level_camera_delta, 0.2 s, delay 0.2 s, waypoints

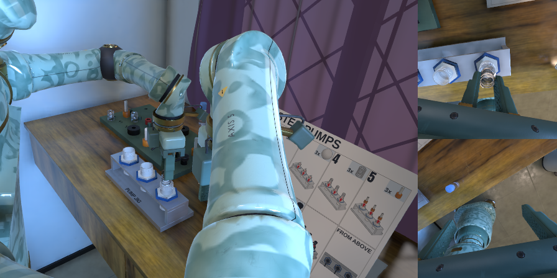R 46 331 359, 0 100 0, 39 0 -92, 110. L -59 483 676, 0 100 0, 33 0 -94, 23. Base. Camera 614, 4 50 87, 100 -8 0

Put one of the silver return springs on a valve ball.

R500500500 L500511500500500500477 B500500500
